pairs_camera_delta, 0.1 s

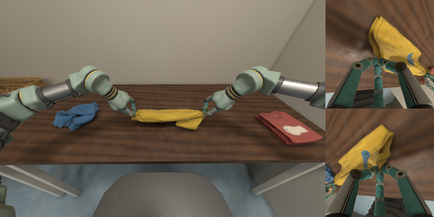R 225 16 567, -37 49 79, 41 85 -33, 1, tips 0 -9 145, 8 5 147, -6 4 145. L -153 17 567, 37 49 79, 42 -84 33, 2, tips 0 5 147, 8 -7 147, -6 -8 145. Base. Head 0 40. Camera 1292, 0 -76 -65

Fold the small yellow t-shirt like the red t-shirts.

R: position x=+0 y=-40 z=+5 rotation rx=+2.2 ry=+0.4 rz=+0.3 grip=+40 thumb thumb_x=+0 thumb_y=+29 thumb_z=-21 index index_x=-39 index_y=-22 index_z=-39 middle middle_x=+33 middle_y=-19 middle_z=-33 | L: position x=+0 y=-41 z=+6 rotation rx=+2.2 ry=-0.4 rz=-0.4 grip=+42 thumb thumb_x=+0 thumb_y=-32 thumb_z=-24 index index_x=-38 index_y=+23 index_z=-38 middle middle_x=+33 middle_y=+24 middle_z=-34
